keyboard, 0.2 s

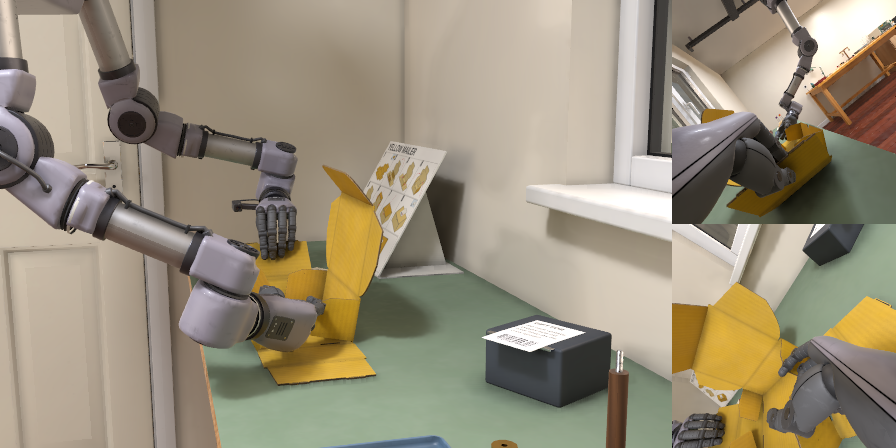R -76 301 1162, -10 1 99, 91 41 9, 27, tips 15 20 124, 24 80 125, 5 43 74, -11 40 66, -27 38 60. L -134 291 1458, 4 83 -55, -6 55 83, 0, tips 15 -39 124, 21 -52 126, 5 -51 125, -11 -49 121, -29 -50 109. Base. Camera 1180, 0 16 99, 100 1 0

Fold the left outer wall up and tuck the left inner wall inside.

R> a2 l1 z16 thumb 0 -7 -1 index 1 8 -1 L> index 0 1 -1 ring -1 -1 1
